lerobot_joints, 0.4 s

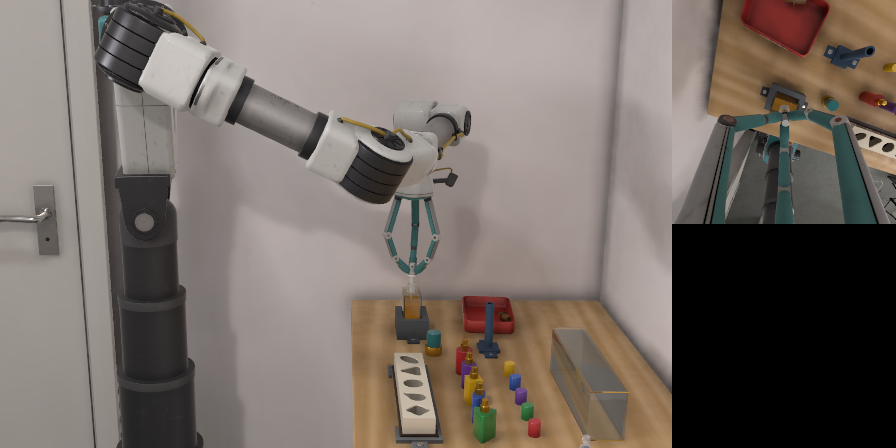R joints 62 10 -72 78 -120 95 -11, 500 89 136, 0 0 -100, -28 -96 0, 8, tips 0 -9 199, 10 6 199, -9 6 198. Torso joints 497. Base. Camera 154 -1586 684, 11 96 -26, 99 -12 0
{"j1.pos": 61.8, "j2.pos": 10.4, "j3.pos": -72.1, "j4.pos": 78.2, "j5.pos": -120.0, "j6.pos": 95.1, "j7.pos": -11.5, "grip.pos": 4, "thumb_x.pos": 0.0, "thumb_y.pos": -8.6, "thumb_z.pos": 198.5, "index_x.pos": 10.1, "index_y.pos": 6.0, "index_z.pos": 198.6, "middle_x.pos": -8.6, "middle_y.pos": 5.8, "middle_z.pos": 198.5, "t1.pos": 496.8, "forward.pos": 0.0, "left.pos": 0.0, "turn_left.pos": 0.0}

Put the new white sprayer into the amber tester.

{"j1.pos": 60.6, "j2.pos": 10.3, "j3.pos": -72.7, "j4.pos": 77.1, "j5.pos": -121.1, "j6.pos": 93.4, "j7.pos": -12.1, "grip.pos": 0, "thumb_x.pos": 0.0, "thumb_y.pos": -0.8, "thumb_z.pos": 195.7, "index_x.pos": -3.1, "index_y.pos": -1.1, "index_z.pos": 193.0, "middle_x.pos": 5.0, "middle_y.pos": 0.2, "middle_z.pos": 192.8, "t1.pos": 496.8, "forward.pos": 0.2, "left.pos": 0.2, "turn_left.pos": 0.0}
